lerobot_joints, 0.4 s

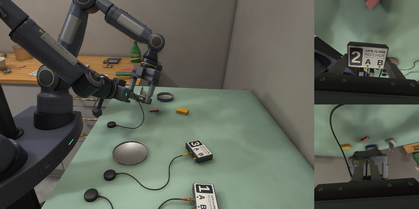R joints -72 43 -39 117 -57 -35 -134, 400 185 123, 36 78 -50, -91 42 0, 15. L joints 0 22 -11 96 9 76 53, 411 217 106, -22 -45 -87, 90 -43 0, 84. Torso joints 510. Camera 640 -515 467, -18 87 -46, 98 21 1
{"right_j1.pos": -71.6, "right_j2.pos": 42.9, "right_j3.pos": -38.6, "right_j4.pos": 117.2, "right_j5.pos": -57.1, "right_j6.pos": -34.9, "right_j7.pos": -133.8, "right_grip.pos": 13, "left_j1.pos": 0.1, "left_j2.pos": 22.2, "left_j3.pos": -11.3, "left_j4.pos": 95.8, "left_j5.pos": 9.3, "left_j6.pos": 76.2, "left_j7.pos": 52.6, "left_grip.pos": 77, "t1.pos": 510.2}

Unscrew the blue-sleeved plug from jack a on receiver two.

{"right_j1.pos": -64.8, "right_j2.pos": 40.4, "right_j3.pos": -30.1, "right_j4.pos": 117.2, "right_j5.pos": -54.2, "right_j6.pos": -31.1, "right_j7.pos": -107.1, "right_grip.pos": 13, "left_j1.pos": 0.0, "left_j2.pos": 22.2, "left_j3.pos": -11.3, "left_j4.pos": 95.8, "left_j5.pos": 9.3, "left_j6.pos": 76.3, "left_j7.pos": 52.7, "left_grip.pos": 65, "t1.pos": 509.9}
